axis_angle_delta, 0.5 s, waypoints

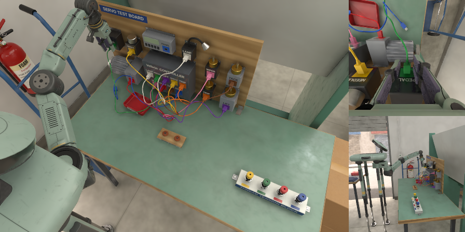R 824 277 238, 16 0 -99, -2 100 0, 31. Base. Camera 143 -494 1008, 48 30 -83, 45 -89 -6

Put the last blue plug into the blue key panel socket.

position: -9.4 0.8 2.0; rotation: -0.02 0.10 1.00 11.4; gripper: 1.2
base: 0.0 0.0 0.0
